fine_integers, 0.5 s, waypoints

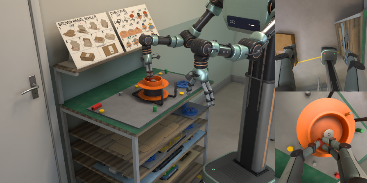R 516 -387 156, -2 13 -99, 46 88 11, 3, tips 0 -11 146, 12 10 147, -12 9 147. L 657 237 269, 0 0 -100, 0 -100 0, 126, tips 0 75 145, 12 -74 147, -12 -74 147. Base. Camera 1536 1170 853, -47 -79 -40, -85 52 -4
51607,-38731,15626,-7243,-30008,-1864,310,0,-1065,14585,1152,1016,14678,-1152,895,14710,65738,23672,26903,-31397,-10,30,12610,0,7514,14544,1151,-7408,14653,-1152,-7408,14653,0,0,0

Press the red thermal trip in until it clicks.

51607,-38731,14026,-6059,-30307,-1531,0,0,381,14076,1152,-157,14366,-1151,-280,14307,65680,23577,26844,-31403,-9,13,12610,0,7516,14543,1152,-7410,14652,-1152,-7410,14652,7,7,0
